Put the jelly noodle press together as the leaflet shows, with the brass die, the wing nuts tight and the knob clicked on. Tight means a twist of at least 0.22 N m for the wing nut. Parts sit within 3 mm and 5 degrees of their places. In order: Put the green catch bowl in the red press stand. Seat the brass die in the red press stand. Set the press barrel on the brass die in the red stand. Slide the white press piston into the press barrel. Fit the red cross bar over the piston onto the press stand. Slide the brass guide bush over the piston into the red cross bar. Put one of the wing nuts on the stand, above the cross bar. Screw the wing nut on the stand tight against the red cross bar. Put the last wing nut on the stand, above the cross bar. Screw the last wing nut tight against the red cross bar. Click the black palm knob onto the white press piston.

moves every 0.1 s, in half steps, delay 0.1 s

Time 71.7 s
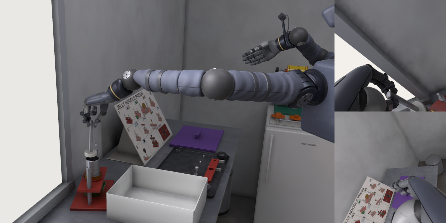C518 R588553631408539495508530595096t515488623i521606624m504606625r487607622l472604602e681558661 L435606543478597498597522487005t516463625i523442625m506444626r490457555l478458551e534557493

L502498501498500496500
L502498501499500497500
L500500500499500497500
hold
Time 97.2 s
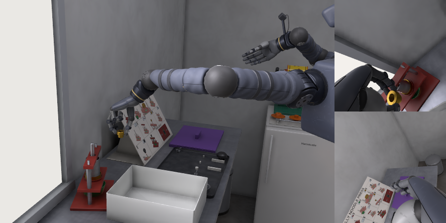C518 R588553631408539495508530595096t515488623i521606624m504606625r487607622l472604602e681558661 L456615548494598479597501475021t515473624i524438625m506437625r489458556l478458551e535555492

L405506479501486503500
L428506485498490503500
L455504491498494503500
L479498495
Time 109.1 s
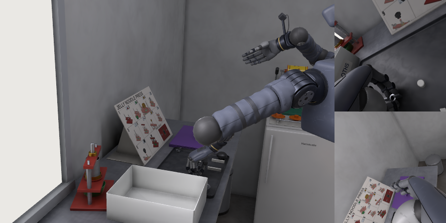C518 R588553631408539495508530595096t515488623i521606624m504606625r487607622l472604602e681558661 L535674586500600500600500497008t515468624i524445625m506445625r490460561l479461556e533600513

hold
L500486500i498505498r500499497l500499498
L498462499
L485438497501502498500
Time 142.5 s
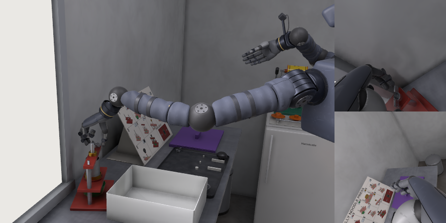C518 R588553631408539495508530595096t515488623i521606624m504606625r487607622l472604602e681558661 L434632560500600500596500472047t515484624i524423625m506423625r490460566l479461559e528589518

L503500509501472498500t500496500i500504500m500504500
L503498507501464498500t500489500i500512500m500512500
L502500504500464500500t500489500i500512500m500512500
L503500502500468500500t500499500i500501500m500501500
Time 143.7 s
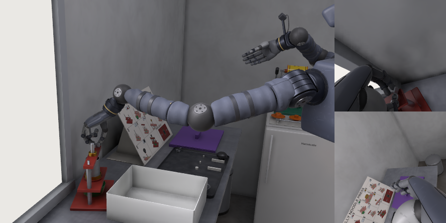C518 R588553631408539495508530595096t515488623i521606624m504606625r487607622l472604602e681558661 L434631562500600500600500501019t516469623i523432625m506436624r490460565l479461559e528591521

L499500502500536500500t500493498i500504499m500502499r500500497l501500497
L499500502500538500500t499492497i500505498m500502499r500500497l500500498
L499500504500536500500t498488496i500509498m500504499r500500497l500500498
L501500506500534500500t497487496l500500498
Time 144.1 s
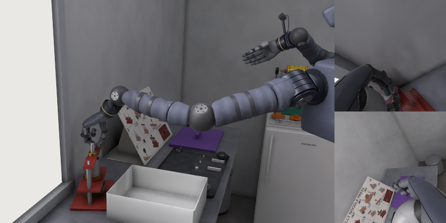C518 R588553631408539495507530595096t515488623i521606624m504606625r487607622l472604602e681558661 L434632561501600500597499476019t520469623i522432625m506438623r490460562l479461556e528590519

L501500506502530501500r500500497l500499498
L501500506502522501500l500499498
L501500506500514500500
Lt494487496i501510498m500501500r500499498l500499498
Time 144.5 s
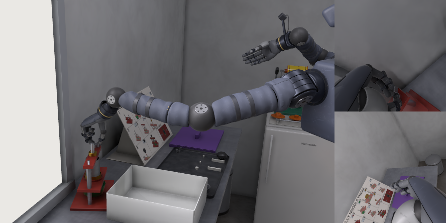C518 R588553631408539495507530595096t515488623i521606624m504606625r487607622l472604602e681558661 L434631561500600500591500458017t523468623i522432625m506442622r490460558l479460553e528589519

L502500508500506500500
hold
Lt494486496r499499499l500499499
L504500508501502498500t494487497
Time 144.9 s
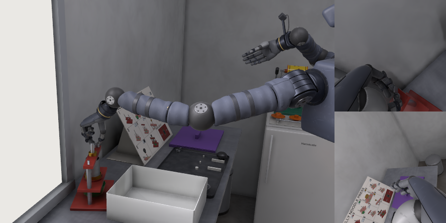C518 R588553631408539495508530595096t515488623i521606624m504606625r487607622l472604602e681558661 L433631561500600500589500455016t523469623i522432625m506442622r491459557l478459551e528589520

Lt494489497i501509498r499498499
L501500503500500500500t493490498m500499501
Li501509498
hold
hold
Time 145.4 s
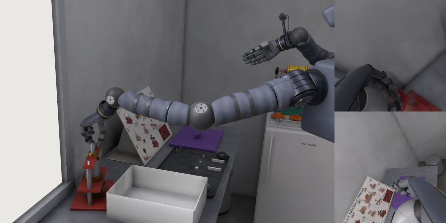C518 R588553631408539495508530595096t515488623i521606624m504606625r487607622l472604602e681558661 L433631561500600500590500456017t523469624i522433626m506442623r490457556l478458551e528589520

L500500500500500500500
hold
hold
hold
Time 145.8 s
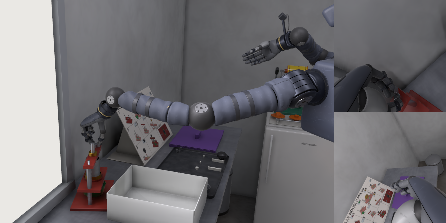C518 R588553631408539495508530595096t515488623i521606624m504606625r487607622l472604602e681558661 L433631561500600500590500456017t523469624i522433626m506442623r490457556l478458551e528589520

L500500500500500500500
hold
hold
hold
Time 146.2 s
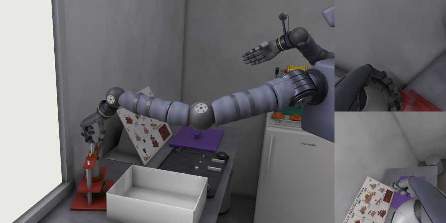C518 R588553631408539495508530595096t515488623i521606624m504606625r487607622l472604602e681558661 L433631561500600499590500457017t523469624i522433626m506442623r490457556l478458551e528589520

hold
L502500504500498500500t493490497m500499500r500500501l500500501
L504502508501492498500t493496499i501505499m500495501r500502503
L504502508503482499500t493504500i501500500m500491502r500502506l501501504
L504500505502472501500t493507500i501498500m500491502r501503507l501504506
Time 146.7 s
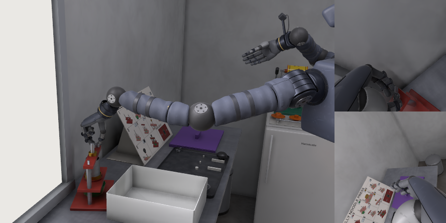C518 R588553631408539495507530595096t515488623i521606624m504606625r487607622l472604602e681558661 L434631561500600500593500463019t521469624i523432626m506439624r490458557l478458552e528589519

L504500505500466500500t493507500r500501507l501503507
L504494505500466500500t494506500i501498500m500497500
L504468505500476500500t497503500r500500502
L508446506500486500500t500496500i501501500m500504500r500500501
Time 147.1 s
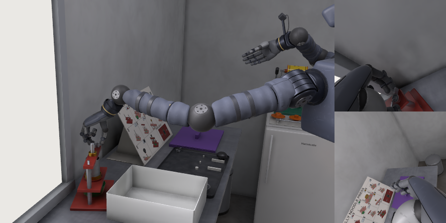C518 R588553631408539495508530595096t515488623i521606624m504606625r487607622l472604602e681558661 L434630562500600500599500486031t514476624i524430626m506431625r490460565l479461559e528590519

L535454516503496509500t502493499i500504499m500503499e502474448
L567480536506502516500t502488498i499506499m500505499r500499498l500499498e513466410
L588502548508506517500t501500500i500501500m500501500r500500501l500500501e518456410
L594510557509508518500t501496499i500502499m500503499r500500499l501500500e513440431
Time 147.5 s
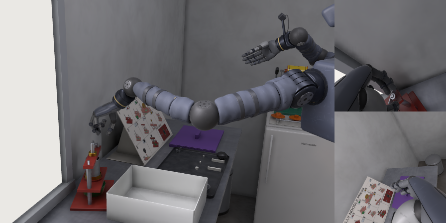C518 R588553631408539495507530595096t515488623i521606624m504606625r487607622l472604602e681558661 L443623567492600503599509489019t515468623i523434625m506435624r490460565l478461558e529585509

L595516563508508517500t500503501i500501500m500500501r500500501l500500501
L597518564508508517500t500498500m500501500
L594522564507508514500t500492498i499504499m500503499r500499498l500499498
L588524563505508511500t500502501i500500501m500499501r500500501l500500501
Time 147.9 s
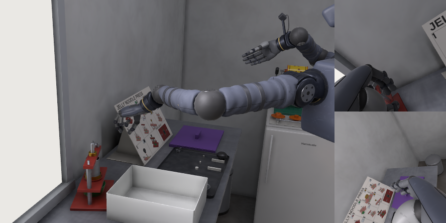C518 R588553631408539495508530595096t515488623i521606624m504606625r487607622l472604602e681558661 L464626581477597509596524485018t515469624i523435625m506436625r490460566l478461559e531573499

L581524565504508505500m500498501
L577526567501508503500l500500501
L574532570498506499500
L571534573496506495500l501500500
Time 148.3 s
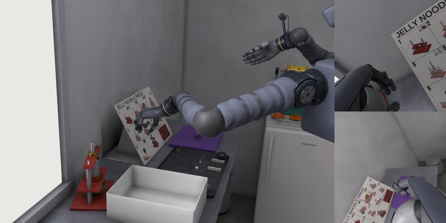C518 R588553631408539495508530595096t515488623i521606624m504606625r487607622l472604602e681558661 L481632595474596512594528480021t515471625i523435626m506435626r490460566l478461559e532589503

L566536577496508492500
L565538578493508488500
L564540577493506486500
L561540578491506484500
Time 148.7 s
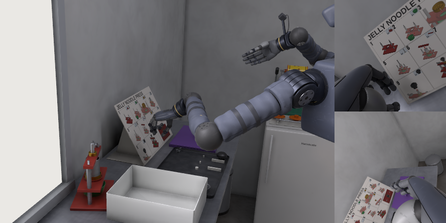C518 R588553631408539495508530595096t515488623i521606624m504606625r487607622l472604602e681558661 L497640612482598509594520474021t515471625i523435626m506435626r490460566l479461560e535606518

L559540577491508484500
L561540578493508486500
L561542578493506486500e522524581
L558544578493506486500
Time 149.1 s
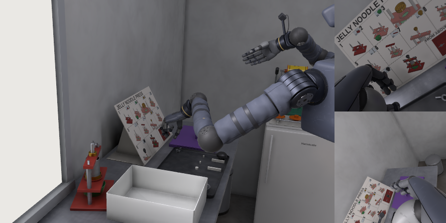C518 R588553631408539495508530595096t515488623i521606624m504606625r487607622l472604602e681558661 L510649629493600503594507468022t515471625i523435626m506435626r490460566l479461560e540615536

L548552572495504489500
L538560565497504493500
L524550546
L514532529
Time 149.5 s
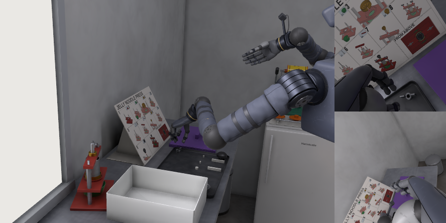C518 R588553632408539495508530595096t515488623i521606624m504606625r487607622l472604602e681558661 L521661644501600499594499465022t515471625i523435626m506435626r490460566l479461560e547620553

L505516513
hold
hold
hold
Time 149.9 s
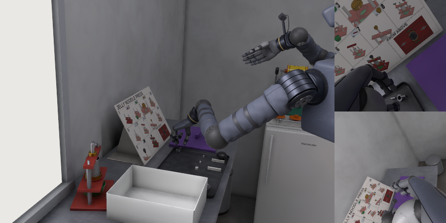C518 R588553631408539495508530595096t515488623i521606624m504606625r487607622l472604602e681558661 L522664646500600500594500465022t515471625i523435626m506435626r490460566l479461560e549621556

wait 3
L500500500
hold
hold
L496514502500502500500t500499500i500501500m500501500
L493528503500504500500
L497538501500504500500
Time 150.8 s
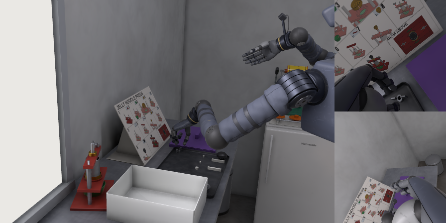C518 R588553631408539495508530595096t515488623i521606624m504606625r487607622l472604602e681558661 L521665646500600500593500464021t515471625i523435626m506435626r490460566l479461560e550621556

L498538499
L500530500
L500522500
L500512500
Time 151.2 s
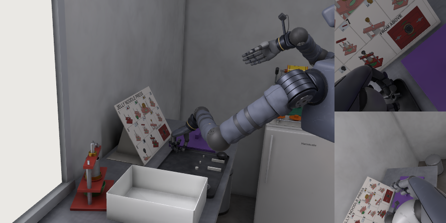C518 R588553631408539495508530595096t515488623i521606624m504606625r487607622l472604602e681558661 L521673646501600500593499463020t515470625i523436626m506436626r490460566l479461560e551623556

hold
Lt500495500i500506500m500504500
Lt500494500m500505500
Li500507500m500505500
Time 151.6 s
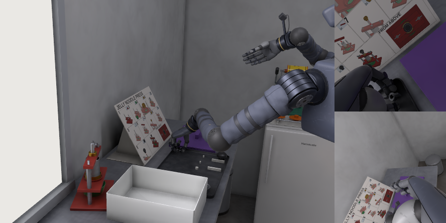C518 R588553631408538495508530595096t515488623i521606624m504606625r487607622l472604602e681558661 L521674647500600500593500463018t515470625i524437626m506437625r490460566l479461560e552623556

Lt500497500i500507500
Lt500500499i500507499m500500499
Lt500494498i500503498m500503498r500500499
Lt501486496i499504498m500506498r500500497l500500498
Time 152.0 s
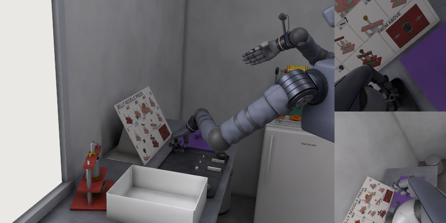C518 R588553631408538495508530595096t515488623i521606624m504606625r487607622l472604602e681558661 L521674647500600500593500463010t515467625i524444627m506440626r490460566l479461560e552623556

Lt502484495i499504498m500506498
Lt502485495i498505498r500500497l501500497
Li498506497m499507497r500500497
Li498507497r500500497l501500498
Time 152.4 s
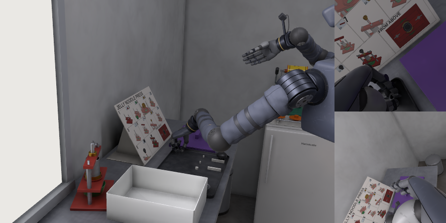C518 R588553631408538495508530595096t515488623i521606624m504606625r487607622l472604602e681558661 L521674646500600500593500463008t515465624i524444626m506441625r490460564l479461557e552623556

Lr500500497l500500498
hold
L500496500t502486496r500500497l500500498
L501476498l500499498
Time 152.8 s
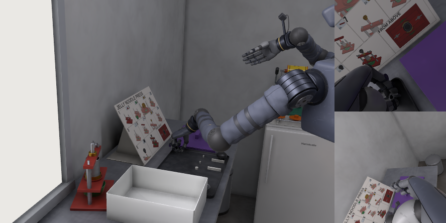C518 R588553631408539495508530595096t515488623i521606624m504606625r487607622l472604602e681558661 L521674647500600500593500463008t515465624i524444625m506441625r490460560l479461555e552623556

L499450494r500499497l500499498
L495428475l500499498e470480472
L491418453499502502500
L482422434t501485494i498508497m500508496r499499499l500499499
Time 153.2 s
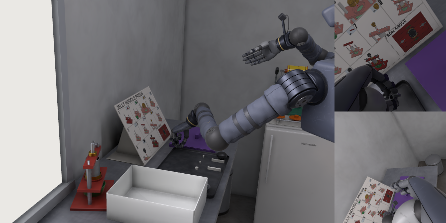C518 R588553632408538495508530595096t515488623i521606624m504606625r487607622l472604602e681558661 L520665644500600500593500463008t515465624i524443625m506441625r490459557l479460552e548621553

L475434423502498501500t502483494i498509497m500509496l500499499
L465448416501496503500r499499499
L457458415501494503500r500498499
L453462412501494503500
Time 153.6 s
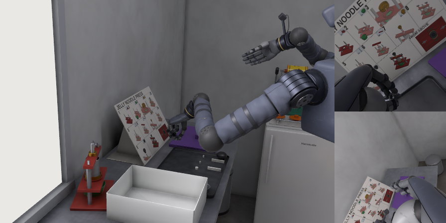C518 R588553631408538495507530595096t515488623i521606624m504606625r487607622l472604602e681558661 L515650628498600501593502463007t516464624i524443626m506441625r490459556l478458551e541616538

L453464412501494503500e475454415
L453466412499494504500e477444414
L453466412501494506500
L453464412502494504500
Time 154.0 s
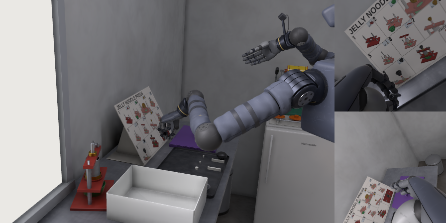C518 R588553631408538495507530595096t515488623i521606624m504606625r487607622l472604602e681558661 L504642609495600501595505468007t516464624i524444626m506441625r490457556l478458551e535606520

L455464416501494503500
L465472435501496503500
L476480454501496503500
L480484462e493416471
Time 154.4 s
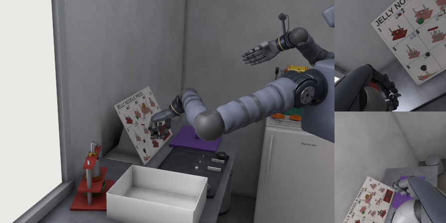C518 R588553631408538495507530595096t515488623i521606624m504606625r487607622l472604602e681558661 L494635592492600503596508472007t516464624i524444626m506441625r490457556l478458551e533590503

L480486465499498502500e488368482
Re501500498 L478484461e492320502
L468478444e510322507
L461476432500498500500e523366501
